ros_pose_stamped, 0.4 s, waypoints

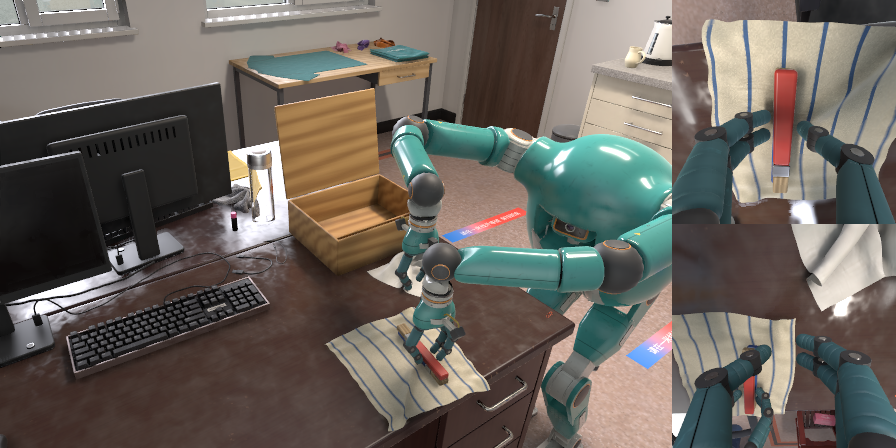R 566 -86 101, 0 0 -100, -100 -2 0, 27, tips 0 -23 146, 12 21 147, -12 21 146. L 648 55 32, 1 -1 -100, 99 -14 1, 28, tips 0 23 146, 12 -22 147, -12 -23 147. Base. Camera 1247 599 810, -48 -72 -51, -83 55 1
right_pose: {position: {x: 0.5664, y: -0.0862, z: 0.1005}, orientation: {x: 0.713, y: -0.702, z: 0.003, w: 0.000}}
right_gripper: {position: 0.0269}
right_thumb: {thumb_x: 0.0000, thumb_y: -0.0227, thumb_z: 0.1460}
right_index: {index_x: 0.0115, index_y: 0.0212, index_z: 0.1470}
right_middle: {middle_x: -0.0115, middle_y: 0.0212, middle_z: 0.1463}
left_pose: {position: {x: 0.6481, y: 0.0549, z: 0.0325}, orientation: {x: 0.756, y: 0.655, z: 0.000, w: 0.004}}
left_gripper: {position: 0.0284}
left_thumb: {thumb_x: 0.0000, thumb_y: 0.0230, thumb_z: 0.1457}
left_index: {index_x: 0.0115, index_y: -0.0223, index_z: 0.1466}
left_middle: {middle_x: -0.0115, middle_y: -0.0227, middle_z: 0.1468}
base: {forward: 0.0000, left: 0.0000, turn_left: 0.000}

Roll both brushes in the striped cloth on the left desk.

right_pose: {position: {x: 0.5675, y: -0.0845, z: 0.0985}, orientation: {x: 0.713, y: -0.702, z: 0.003, w: 0.000}}
right_gripper: {position: 0.0253}
right_thumb: {thumb_x: 0.0000, thumb_y: -0.0218, thumb_z: 0.1451}
right_index: {index_x: 0.0115, index_y: 0.0219, index_z: 0.1464}
right_middle: {middle_x: -0.0115, middle_y: 0.0202, middle_z: 0.1463}
left_pose: {position: {x: 0.6481, y: 0.0549, z: 0.0445}, orientation: {x: 0.753, y: 0.658, z: -0.001, w: 0.003}}
left_gripper: {position: 0.0302}
left_thumb: {thumb_x: 0.0000, thumb_y: 0.0238, thumb_z: 0.1457}
left_index: {index_x: 0.0115, index_y: -0.0234, index_z: 0.1466}
left_middle: {middle_x: -0.0115, middle_y: -0.0233, middle_z: 0.1467}
